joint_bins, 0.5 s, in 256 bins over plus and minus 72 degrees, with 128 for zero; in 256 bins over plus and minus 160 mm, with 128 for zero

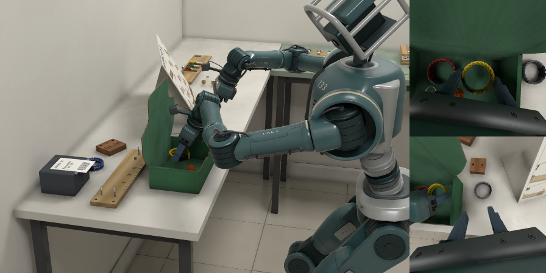R joints 73 53 -67 116 -114 83 44, 500 -199 938, 44 12 -89, 26 -97 0, 43. L joints 73 6 -80 79 -132 83 64, 558 -42 854, 44 -4 -90, -11 -99 -1, 66. Torso joints 334. Base. Camera 50 1707 1739, 22 -88 -41, -97 -24 0

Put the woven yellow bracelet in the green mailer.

128 128 128 128 128 128 128 101 124 127 125 124 125 122 128 188 128 128 128 128
